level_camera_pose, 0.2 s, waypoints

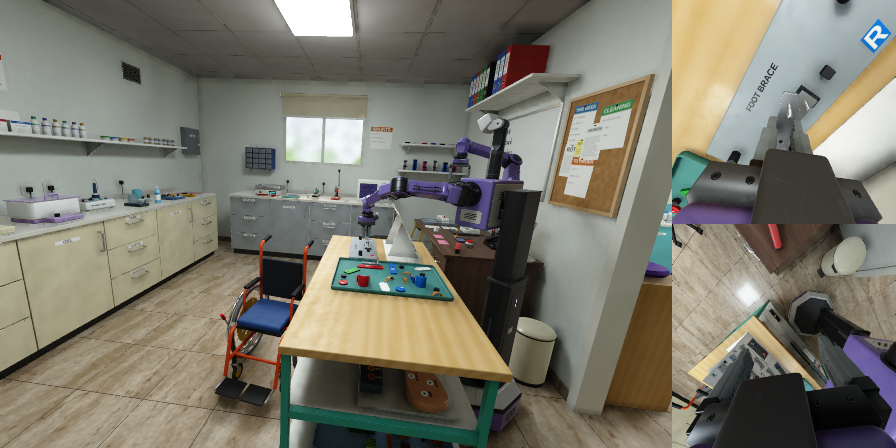R 804 62 1848, 0 100 0, 83 0 -57, 94. L 205 437 1663, 0 100 0, 95 0 32, 21. Base. Camera 523, 1 22 98, 100 -5 0
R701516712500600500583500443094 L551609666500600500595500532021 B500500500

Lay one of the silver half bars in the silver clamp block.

L557611678501600500600499494000
